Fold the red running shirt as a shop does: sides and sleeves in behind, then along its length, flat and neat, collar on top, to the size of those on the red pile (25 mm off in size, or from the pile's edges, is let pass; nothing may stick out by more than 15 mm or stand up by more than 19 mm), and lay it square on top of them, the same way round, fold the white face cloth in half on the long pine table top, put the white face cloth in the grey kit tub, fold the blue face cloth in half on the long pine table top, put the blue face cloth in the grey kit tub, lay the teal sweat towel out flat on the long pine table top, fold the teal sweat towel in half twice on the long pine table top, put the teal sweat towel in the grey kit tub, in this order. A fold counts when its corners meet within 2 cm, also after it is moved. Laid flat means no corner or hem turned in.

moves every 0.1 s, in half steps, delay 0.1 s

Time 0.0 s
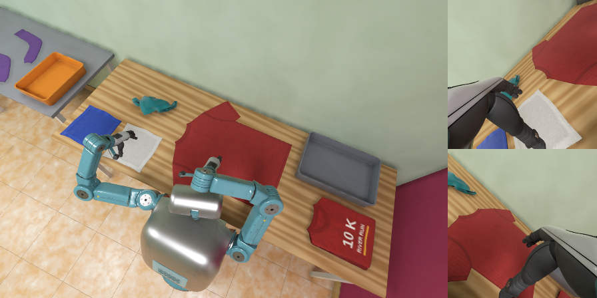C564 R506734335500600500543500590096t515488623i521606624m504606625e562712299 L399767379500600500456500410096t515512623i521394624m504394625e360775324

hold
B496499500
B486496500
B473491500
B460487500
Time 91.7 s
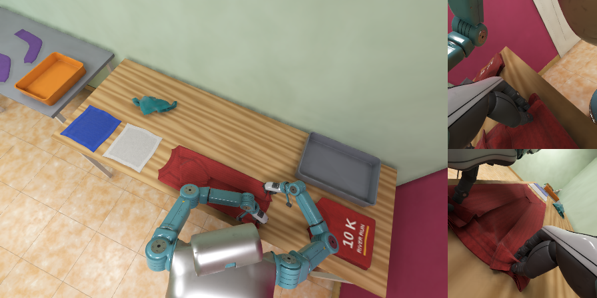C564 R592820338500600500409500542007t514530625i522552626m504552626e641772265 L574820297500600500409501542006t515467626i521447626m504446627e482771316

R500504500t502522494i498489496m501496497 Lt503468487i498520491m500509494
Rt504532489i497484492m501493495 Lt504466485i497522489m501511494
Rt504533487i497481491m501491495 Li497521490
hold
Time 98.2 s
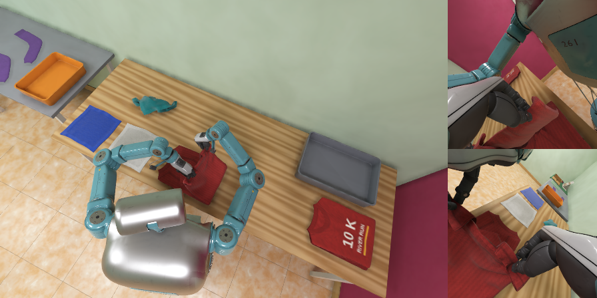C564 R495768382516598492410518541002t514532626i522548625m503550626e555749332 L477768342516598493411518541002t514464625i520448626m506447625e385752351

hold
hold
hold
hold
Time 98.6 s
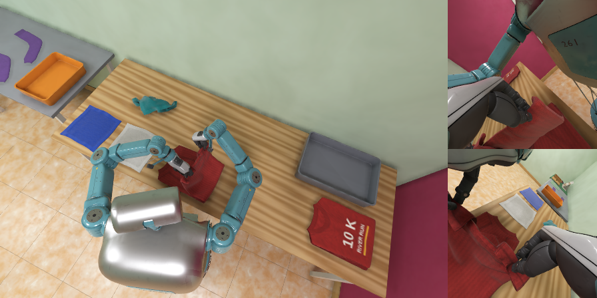C564 R494768383516598493410518541002t514532626i522548625m503550626e551749334 L475768342516598493410517541002t514464625i520448626m506447625e382752353

hold
hold
hold
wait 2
R498502501 L498502501
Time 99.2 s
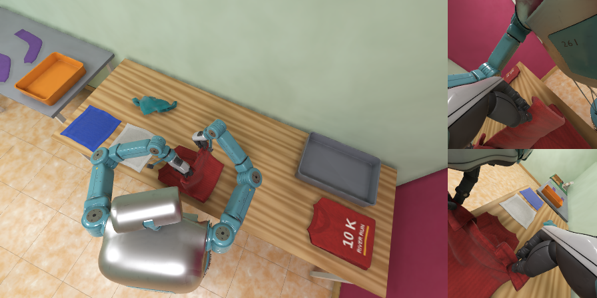C564 R494768383516598493410518541002t514532626i522548625m503550626e552749334 L475768342516598493410517541002t514464625i520448626m506447625e382752353

R495506503499500498500 L495506503499500498500
R490512503 L490512503
R485516507498500497500 L485518507498500497500
R480524510499500494500 L480524510499500494500
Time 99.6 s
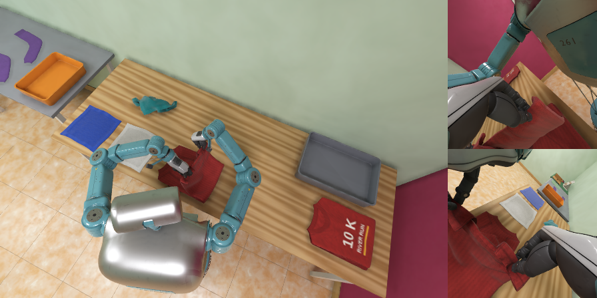C564 R492769383517598492411519541002t514532626i522548625m503550626e551749334 L474769343517598492411518541002t514464625i520448626m506447625e381753352

R477530512499500494500 L475530513498500492500
R472534512499500494500 L472534512496500493500
R473538514498500492500 L472538512496500493500
R471538513496500493500 L472538512496500493500
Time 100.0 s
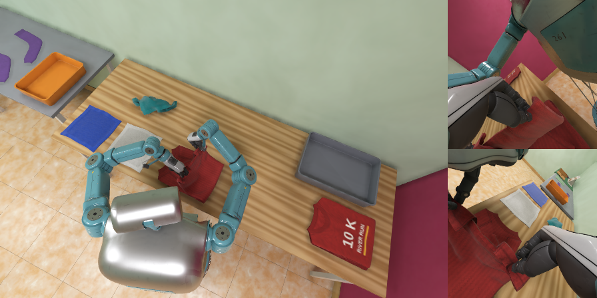C564 R487776386522597490412524540002t514532626i522548625m503549626e546751336 L469776345522597490412524540002t514464625i520448626m506447625e374759349

R471538513496500493500 L471538513496500493500
R471538513498500492500 L471538513499500494500
R472540515498500492500 L471540513499500494500
R471540513499500494500 L471542513496500493500
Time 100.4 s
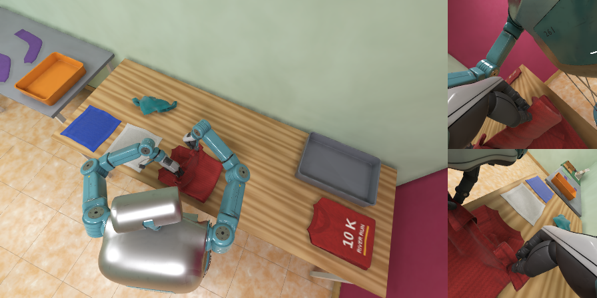C564 R481784389527595487413530539002t514532626i522548625m503549626e538752338 L463784348527596488413529540002t514464625i520448626m506447625e367765343

R471542513498500492500 L470542516496500493500
R471542513498500492500 L472542515496500493500
R471542513498500492500 L471542513498500492500
R471542513497500495500 L471542513498500492500
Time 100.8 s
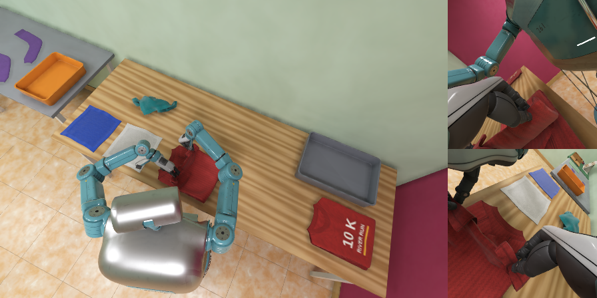C564 R476792391532594486415535539002t514532626i522548625m503549626e529753340 L458792351531594486414534539002t514464625i520447626m506447625e362770338

R473540514497500495500 L473540514497500495500
R477534512499500494500 L478534511497500495500
R482526509e472492503 L482528509
R487518506501500497500e483488503 L487518506499500498500
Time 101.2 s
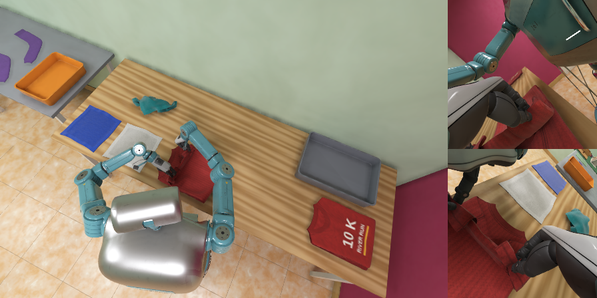C564 R470801394536592483417540538002t514532626i522548625m503549626e520754341 L452801353536592484416539538002t514464625i520447626m506447625e359774333

R493510504499500498500e489488502 L494510501499500498500
L498506501
L498502501
hold
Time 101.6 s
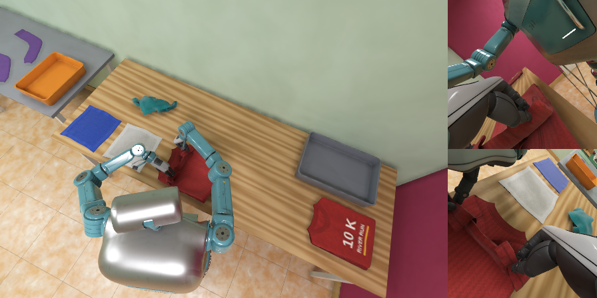C564 R469803394537591483417541538002t514532626i522548625m503549626e517752341 L450803354537591483417540538002t514464625i520447626m506447625e358775332

hold
R500502500
hold
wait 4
R498504501 L498504501
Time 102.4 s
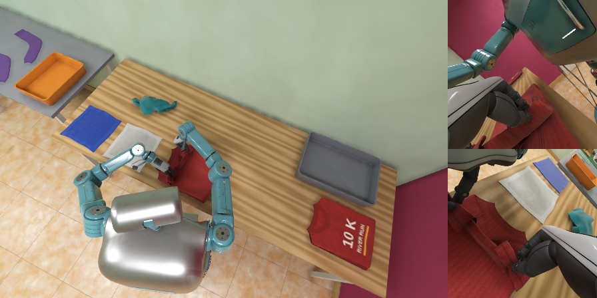C564 R469803394537591483417541538002t514532626i522548625m503549626e517752341 L450803354537592483417540538002t514464625i520447626m506447625e358775332

R497510502 L497510502
R494516501e496496500 L494518501e496500498
R494522501e494496501 L494522501
R495522503e493500500 L493524504
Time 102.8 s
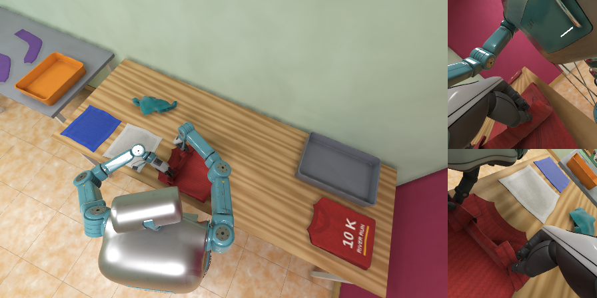C564 R468805395537591483417541538002t514532626i522548625m503549626e516752341 L449805354537592483417540538002t514464625i520447626m506447625e358775331

R495522503501500502500e495504499 L495524503501500502500
R495522503502500503500e502504499 L497522502
R496520500503500505500e506504499 L498518501502500503500
R498516501e506502499 L498516501502500503500
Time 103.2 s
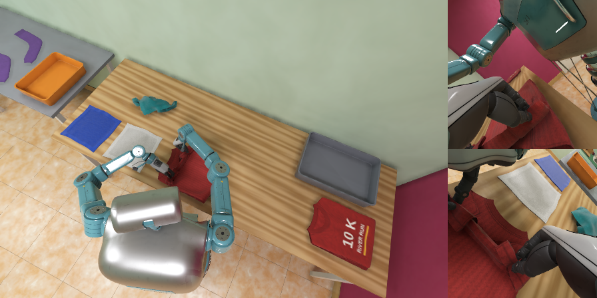C564 R467810395536592484417540538002t514532626i522548625m503549626e515752341 L449810355536592483417540538002t514464625i520447626m506447625e358776330

R500510500e504500500 L498510501502500503500
Re503500501
R500500500501500502500
hold
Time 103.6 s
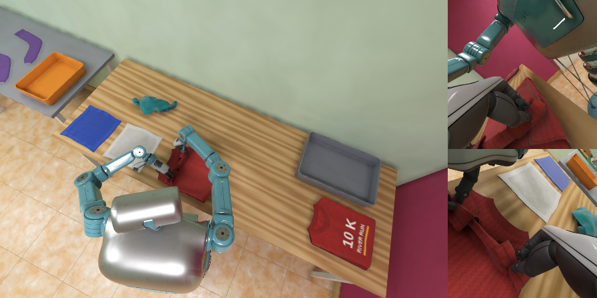C564 R467812395535592484416538539002t514532626i522548625m503549626e516752341 L448812355534593484416537539002t514464625i520447626m506447625e358776330

hold
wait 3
Rt503528489i498488494m501496496 Lt503477490i499515493m499503497
Rt502506497i499508501m501510499 Lt501498498i501496499m498489500
Rt501488499i500527502m501521500 Lt501518500i501479499m499483500
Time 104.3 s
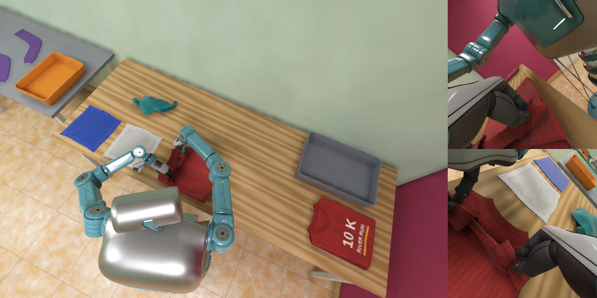C564 R467812395534593485416537539002t515532626i523548625m504550626e517752341 L448812355534593484416537539002t514464625i520447626m505447625e358776330

Rt500482499i498526501m500524500 Lt501522501i502480500m499478501
Rt500481500i498521499m500518500 Lt501521500i501481499
Rt500491500m500510500 Lt500509499m500492500
Rt500498500i498504499 Lt500502500
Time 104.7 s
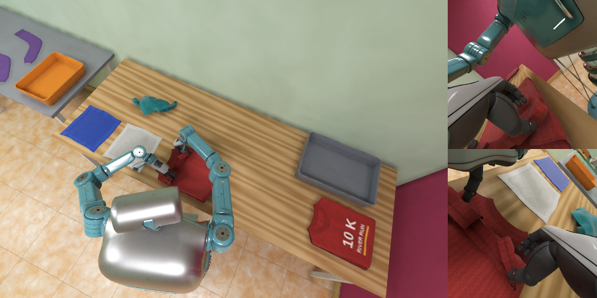C564 R467812395534593485416537539045t515516624i522576626m504576625e517752341 L448812355534593484416537539045t515484625i521424625m504423626e358776330

Rm500501500 Lt500499500i500499500
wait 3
L500498500
R500498500
L500498500
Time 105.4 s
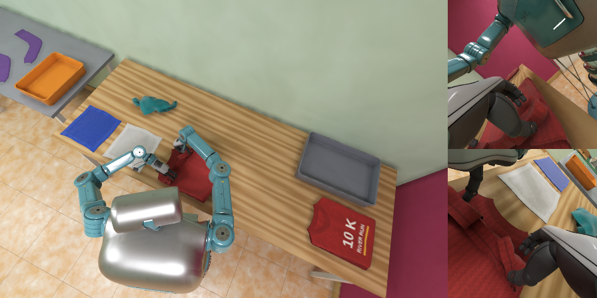C564 R467812395534593485416537539047t515516625i521578625m504578625e517752341 L448812355534593484416537539047t515484624i522422625m504422625e358776330

R501496502500500504500e508494502 L500496500502500503500
R503496501502500508500 L502496499504500507500
R502494499505500511500 L502494499505500511500
R502494499505500511500 L502492499506500513500
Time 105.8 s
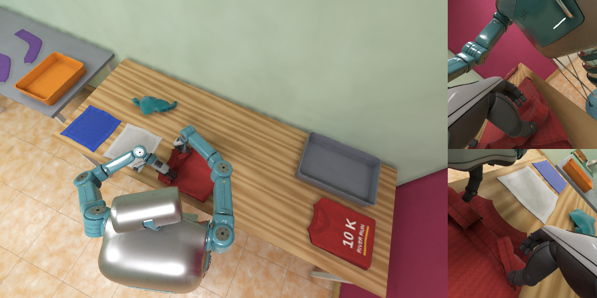C564 R467811395532594486415535539047t515516625i521578625m504578625e519752341 L448811355532594486415535539047t515484624i522422625m504422625e358775331

R502492499505500511500 L503492501506500513500
R502492499506500513500 L502492499505500511500
R503492498506500513500 L503492498506500513500
R505492497507500515500 L503490498507500515500
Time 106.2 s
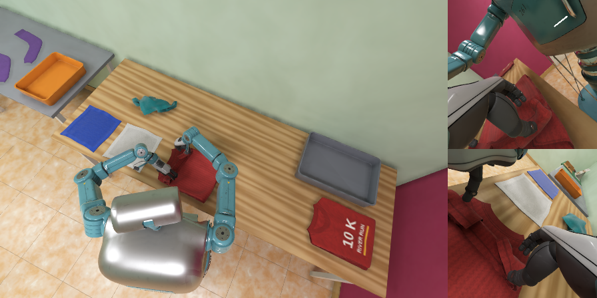C564 R467809395522597490412524540047t515516625i521578625m504578625e525753340 L448809355522597490412524540047t515484624i522422625m504422625e359773333

R505490497508500516500 L505490497507500515500
R508488498508500516500 L508488498507500515500
R510488497507500515500 L510488497508500516500
R510488497507500515500 L509488495508500516500
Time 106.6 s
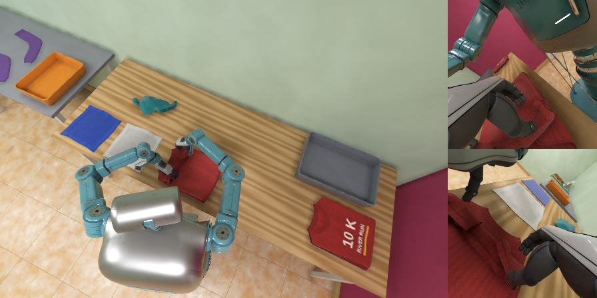C564 R467808395512599495410513541047t515516625i521578625m504578625e533756338 L449808355513599494410514541047t515484624i522422625m504422625e361770337

R505492497505500511500 L507490496506500510500
R502498496
hold
hold
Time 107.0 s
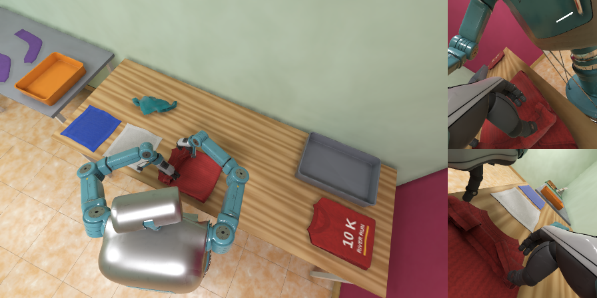C564 R469806394505600498409505542047t515516625i521578625m504578625e539758337 L450806354505600498409505542047t515484624i522422625m504422625e363768339

hold
R506498499t500505500i500496500m500496500 L506500499t500495500i500504500m500504500
R515496493501500502500i500495500m500495500 L516498495i500505500m500505500
R528494488502500503500t500505500m500495500 L529494490500500504500t500495500m500505500
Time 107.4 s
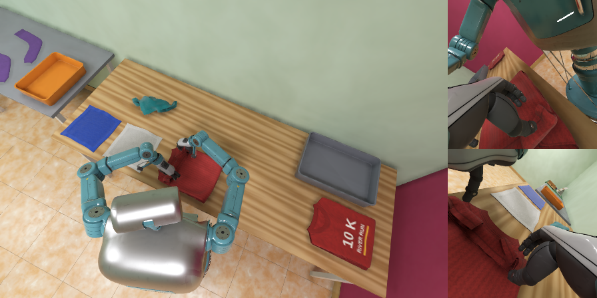C564 R469806394505600498409505541043t515518625i521576625m504576625e539758336 L451806354505600498409505542043t515482624i521424625m504424625e363768339

R540494485503500505500t500505500i500495500m500495500 L540494485501500506500t500496500i500504500m500505500
R547496481501500506500t500503500i500498500m500499500 L546494484503500505500i500501500m500501500
R548500478501500506500t501511498i500493499m500496499e553502475 L550498482503500505500t500489498i499507499m500503499
R544504480t500502500i500499500m500499500 L547502481t500499500i500501500m500501500
